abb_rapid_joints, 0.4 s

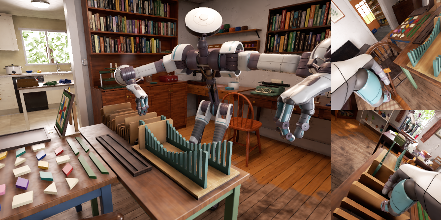R joints 84 60 -59 120 88 -64 -21, 602 -163 173, 0 -1 -100, 29 96 -1, 19, tips 19 40 153, 30 79 155, 6 79 155. L joints 108 66 -70 63 108 -72 -47, 805 616 280, 0 0 -100, -76 65 0, 17, tips 19 -40 153, 30 -78 155, 6 -78 155. Torso joints 428. Base. Camera 1430 637 487, -77 -58 -26, -59 80 -1
T_ROB_R: MoveAbsJ [84.3,60.4,-59.0,120.1,88.5,-64.0,-20.6], vmax, fine, tool0;
T_ROB_R: g_MoveTo 18.7;
T_ROB_R: Set_thumb [18.9,40.1,153.3];
T_ROB_R: Set_index [30.0,79.1,154.6];
T_ROB_R: Set_middle [6.0,79.2,154.8];
T_ROB_L: MoveAbsJ [108.4,66.1,-69.6,62.7,107.6,-72.5,-47.2], vmax, fine, tool0;
T_ROB_L: g_MoveTo 17.4;
T_ROB_L: Set_thumb [19.1,-40.0,152.9];
T_ROB_L: Set_index [29.6,-77.8,155.0];
T_ROB_L: Set_middle [6.1,-77.8,154.7];
Set_torso [427.8];
Set_base [0.0,0.0,0.0];

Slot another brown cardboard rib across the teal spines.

T_ROB_R: MoveAbsJ [83.0,60.3,-59.4,119.8,87.4,-62.9,-21.2], vmax, fine, tool0;
T_ROB_R: g_MoveTo 18.8;
T_ROB_R: Set_thumb [18.7,40.1,153.3];
T_ROB_R: Set_index [30.0,79.4,154.7];
T_ROB_R: Set_middle [5.5,79.4,154.9];
T_ROB_L: g_MoveTo 17.3;
T_ROB_L: Set_thumb [18.9,-39.8,152.7];
T_ROB_L: Set_index [29.6,-77.7,155.0];
T_ROB_L: Set_middle [6.2,-77.7,154.7];
